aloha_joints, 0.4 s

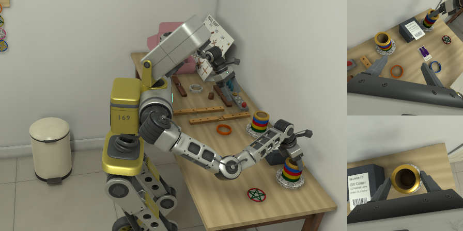R joints 62 12 -46 67 -141 81 20, 646 -86 890, 48 15 -87, 28 -96 -1, 77. L joints 99 82 -86 132 -93 62 20, 413 234 1008, 53 -34 -78, -55 -84 0, 90. Torso joints 360. Base. Camera 16 -1391 1947, 7 83 -55, 100 -2 8
[1.722, 1.434, -1.499, 2.312, -1.627, 1.075, 0.355, 0.81, 1.090, 0.214, -0.811, 1.174, -2.467, 1.408, 0.348, 0.70, 0.360, 0.000, 0.000, 0.000]

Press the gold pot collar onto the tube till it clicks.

[1.722, 1.433, -1.499, 2.312, -1.627, 1.076, 0.355, 0.81, 1.092, 0.217, -0.810, 1.181, -2.465, 1.414, 0.350, 0.82, 0.360, 0.000, 0.000, 0.000]
